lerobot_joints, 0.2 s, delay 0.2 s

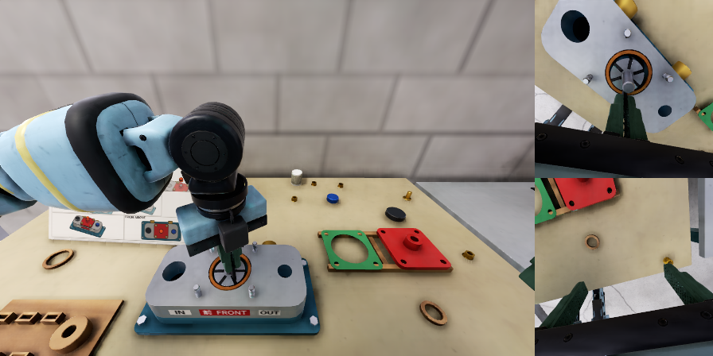R joints 154 79 -89 122 -68 113 -130, 370 -390 184, 0 -1 -100, -5 -100 1, 110. L joints 136 24 -83 109 105 -97 -63, 436 59 131, 0 0 -100, 51 -86 0, 4. Torso joints 305. Base. Camera 235 0 409, 86 0 -51, 0 -100 0
{"right_j1.pos": 153.9, "right_j2.pos": 79.4, "right_j3.pos": -89.3, "right_j4.pos": 121.9, "right_j5.pos": -68.3, "right_j6.pos": 112.7, "right_j7.pos": -130.1, "right_grip.pos": 100, "left_j1.pos": 136.1, "left_j2.pos": 24.1, "left_j3.pos": -83.0, "left_j4.pos": 109.1, "left_j5.pos": 104.7, "left_j6.pos": -97.5, "left_j7.pos": -63.0, "left_grip.pos": 3, "t1.pos": 304.9, "forward.pos": 0.0, "left.pos": 0.0, "turn_left.pos": 0.0}

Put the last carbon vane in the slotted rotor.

{"right_j1.pos": 153.9, "right_j2.pos": 79.4, "right_j3.pos": -89.3, "right_j4.pos": 121.9, "right_j5.pos": -68.3, "right_j6.pos": 112.7, "right_j7.pos": -130.1, "right_grip.pos": 100, "left_j1.pos": 134.2, "left_j2.pos": 24.7, "left_j3.pos": -84.2, "left_j4.pos": 110.4, "left_j5.pos": 102.0, "left_j6.pos": -96.0, "left_j7.pos": -62.0, "left_grip.pos": 0, "t1.pos": 304.9, "forward.pos": 0.1, "left.pos": 0.0, "turn_left.pos": 0.0}
